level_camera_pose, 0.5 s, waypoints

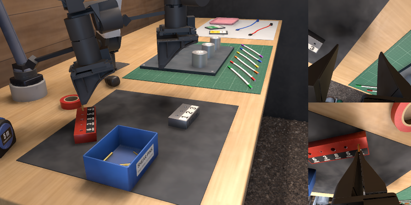R -183 288 672, 17 99 1, -17 1 99, 3. L 10 230 791, 2 100 -1, -1 1 100, 75. Camera 1190, -1 41 91, 100 3 0
R454572418517599501483501599003 L502557448502600499499501600075

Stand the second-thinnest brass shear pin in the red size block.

R454574418517599501483501599018 L503557448502600499499501600075
